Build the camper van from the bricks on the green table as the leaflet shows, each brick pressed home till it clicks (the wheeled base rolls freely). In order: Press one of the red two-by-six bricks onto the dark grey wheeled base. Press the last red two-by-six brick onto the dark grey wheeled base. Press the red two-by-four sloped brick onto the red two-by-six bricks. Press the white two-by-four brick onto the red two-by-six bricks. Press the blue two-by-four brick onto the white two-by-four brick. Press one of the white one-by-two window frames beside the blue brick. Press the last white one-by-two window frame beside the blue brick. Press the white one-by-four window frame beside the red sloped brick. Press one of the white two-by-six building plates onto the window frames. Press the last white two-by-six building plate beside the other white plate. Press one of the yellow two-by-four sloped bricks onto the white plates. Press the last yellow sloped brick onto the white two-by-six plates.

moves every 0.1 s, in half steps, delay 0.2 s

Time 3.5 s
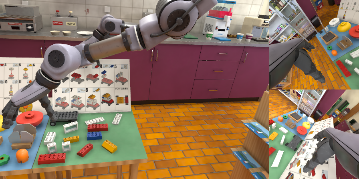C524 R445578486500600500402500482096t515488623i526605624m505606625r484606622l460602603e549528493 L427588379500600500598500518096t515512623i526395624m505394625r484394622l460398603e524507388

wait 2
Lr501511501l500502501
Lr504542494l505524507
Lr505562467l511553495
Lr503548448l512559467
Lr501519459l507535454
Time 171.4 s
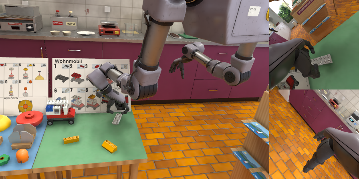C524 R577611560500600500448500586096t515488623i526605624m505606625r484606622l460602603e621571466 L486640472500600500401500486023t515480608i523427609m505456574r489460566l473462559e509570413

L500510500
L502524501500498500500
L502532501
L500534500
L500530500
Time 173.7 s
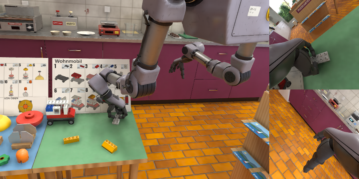C524 R577611560500600500448500586096t515488623i526605624m505606625r484606622l460602603e621571466 L486647472500600500401500485008t515472609i522441610m505456574r489460566l473462559e508569415

Lt501494497i500506496m500500497r500500497l500500497
Lt501494498i500505497
Lt501493498i499506497m500500497r500500497l500500498
Li499507497m500500497r500500497l500500498
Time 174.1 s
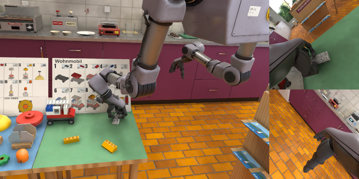C524 R577611560500600500448500586096t515488623i526605624m505606625r484606622l460602603e621571466 L486647472500600500401500485008t515472608i522441609m505456572r489460564l473462557e508569415

Lm500500497r500500497l500500498
hold
Lt502492497i499508496m500500497r500499497l500499498
Lt502491497m500500497l500499498
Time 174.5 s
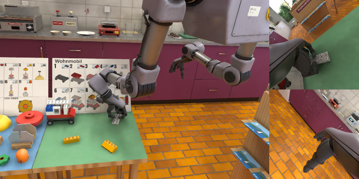C524 R577611560500600500448500586096t515488623i526605624m505606625r484606622l460602603e621571466 L486647472500600500401500485008t515471609i522442610m505456569r489460561l473462555e508569415

Lm500500497r500499497l500499498
Lm500500497r500499498l500499498
Li499509496
Lm500499498r500499499l500499499
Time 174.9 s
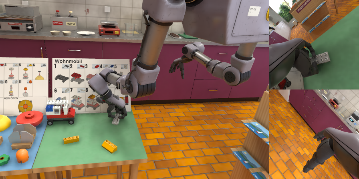C524 R577611560500600500448500586096t515488623i526605624m505606625r484606622l460602603e621571466 L486647472500600500401500485008t514471609i522442610m505456565r488458557l472461552e508569415

Lt502490496i499509495
Lt503490496
Lt503489496i499509495
L500498500500498500500i499510495
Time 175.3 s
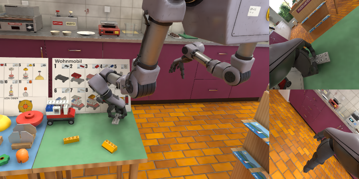C524 R577611560500600500448500586096t515488623i526605624m505606625r484606622l460602603e621571466 L486647472500600500401500485008t514471609i522442610m505455563r488457556l472460551e508569415

L496482498500492500500
L490464498500486500500i499510494
L476456496500476500500
L463460494501466498500
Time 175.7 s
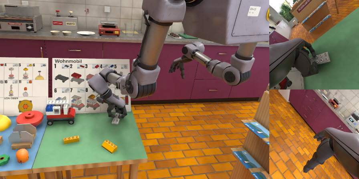C524 R577611560500600500448500586096t515488623i526605624m505606625r484606622l460602603e621571466 L485644472500600500402500481008t514471609i522442611m505455563r488457556l472460551e508570412

L453466492501462498500
L446470489500460500500
L446474489500460500500
L446476489501460498500
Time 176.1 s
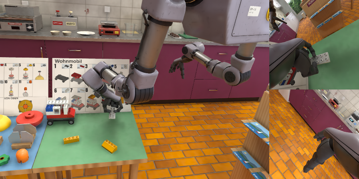C524 R577611560500600500448500586096t515488623i526605624m505606625r484606622l460602603e621571466 L477635470500600500410500457008t514471609i522442610m505455563r488457556l472460551e502571402

L445474490500460500500
L445474490500460500500
L448476489500462500500
L446476489502462501500
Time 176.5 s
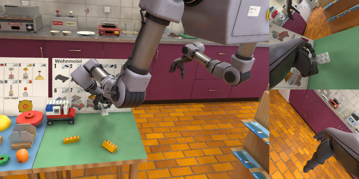C524 R577611560500600500448500586096t515488623i526605624m505606625r484606622l460602603e621571466 L465630468500600499427500432008t514471609i522442610m505455563r488457556l472460551e495569393

L443476490502462501500
L445476490500462500500t504488495i499510494
L445476490500460500500
L446478489500460500500
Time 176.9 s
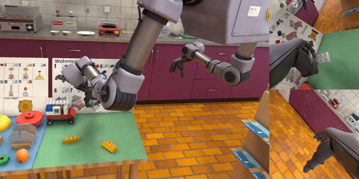C524 R577611560500600500448500586096t515488623i526605624m505606625r484606622l460602603e621571466 L453624466500600500449500414008t514471609i522442610m505455563r488457556l472460551e488566384

L446478489500462500500
L445476490502462501500
L445478490501462503500
L444482488499460502500
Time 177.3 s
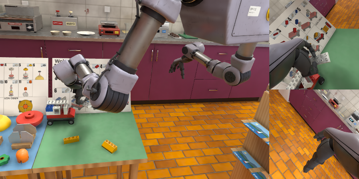C524 R577611560500600500448500586096t515488623i526605624m505606625r484606622l460602603e621571466 L441619464501600500476500403008t514471609i522442610m505455563r488457556l472460551e482563378

L441484489500460500500
L441490491500462500500
L441494491499462502500
L441500489499462502500
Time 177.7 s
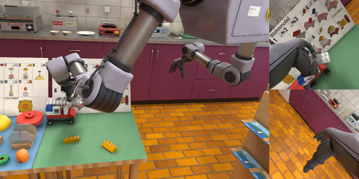C524 R577611560500600500448500586096t515488623i526605624m505606625r484606622l460602603e621571466 L429615461501600500506500400008t514471609i522442610m505455563r488457556l472460551e478560375

L441506489499460502500
L443512490499460502500
L463520494502468501500
L482526496502478501500
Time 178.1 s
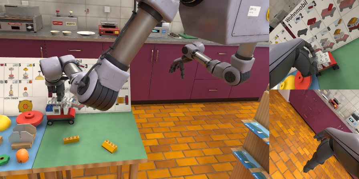C524 R577611560500600500448500586096t515488623i526605624m505606625r484606622l460602603e621571466 L415616459501600500535499406008t514471609i522442610m505455563r488457556l472460551e477560377

L495520498499488502500
L498508499
Lt505488495
hold
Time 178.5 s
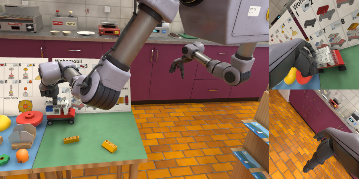C524 R577611560500600500448500586096t515488623i526605624m505606625r484606622l460602603e621571466 L412620458500600500548500412008t514471609i522442610m505455563r488457556l472460551e478561379

hold
hold
L502506501498500499500
L504510502496502498500
L504512502
